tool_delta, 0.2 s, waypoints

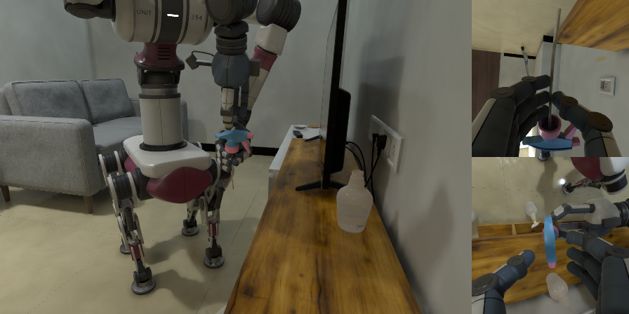R -11 93 647, -2 93 38, 17 -37 91, 41, tips 0 -29 144, 23 29 146, 0 29 146, -23 29 146. L -11 217 704, -7 38 -92, 100 0 -8, 0, tips 0 10 145, 23 -8 146, 0 -7 147, -23 -6 147. Camera 404, 0 28 96, 100 0 0

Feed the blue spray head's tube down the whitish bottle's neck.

R500501524500500500491t500505499i500496500m500496500r500496500 L500500500t500492497i500504498m500505498r500505498
